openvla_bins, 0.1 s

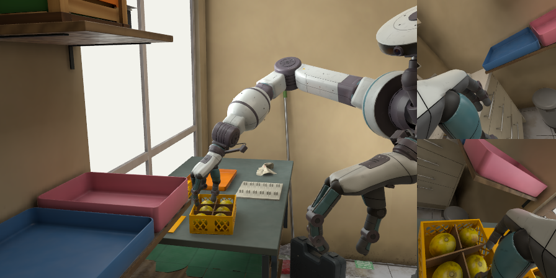R -12 218 1412, 0 98 18, -79 11 -60, 34, tips 22 21 153, 21 94 155, 9 56 78. L 226 173 659, -18 97 15, 97 15 21, 59, tips 21 -18 154, 34 -97 155, 9 -98 155. Base. Camera 574, -2 -98 -19

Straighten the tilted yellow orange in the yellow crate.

128 123 122 134 130 120 71 128 128 128 128 128 128 128 127 131 128 128 128 128 128 128 128 128 128 128 128 128 128 128 128 128 128 128 128
